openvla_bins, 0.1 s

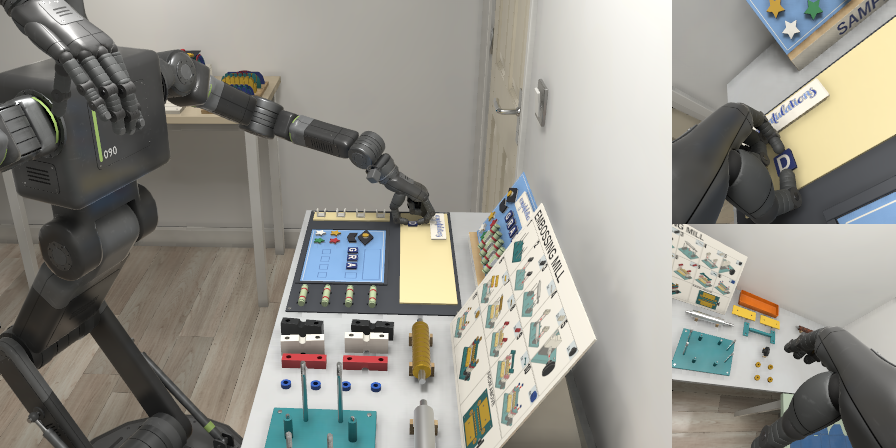R -288 -132 901, 2 90 44, 89 18 -41, 96, tips 15 -12 123, 21 106 124, 4 106 125, -13 107 122, -28 104 102. L 189 4 1851, 7 90 43, -99 3 11, 10, tips 17 -29 107, 18 -63 108, 6 -45 66, -10 -42 59, -22 -41 53. Base. Camera 818, -2 -90 -44

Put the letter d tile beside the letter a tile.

128 128 128 128 128 128 255 128 128 128 128 128 128 128 128 128 128 128 128 128 128 128 127 125 125 128 128 128 0 128 128 128 128 128 128 128 128 128 128 128 128 128 128 128 128 128 128
